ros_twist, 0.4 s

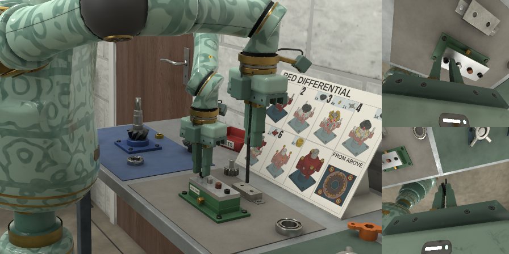R 479 -259 249, 0 1 -100, 54 -84 0, 5. L 390 54 73, 0 0 -100, 72 -69 0, 19. Base. Camera 390 -1222 540, -2 96 -27, 100 3 3

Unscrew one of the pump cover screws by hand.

right_twist: {linear: {x: 0.000, y: 0.000, z: 0.000}, angular: {x: 0.00, y: 0.00, z: 0.00}}
right_gripper: {position: 0.000}
left_twist: {linear: {x: 0.000, y: 0.000, z: 0.019}, angular: {x: 0.00, y: 0.00, z: -0.02}}
left_gripper: {position: 0.019}
cmd_vel: {linear: {x: 0.000, y: 0.000}, angular: {z: 0.000}}
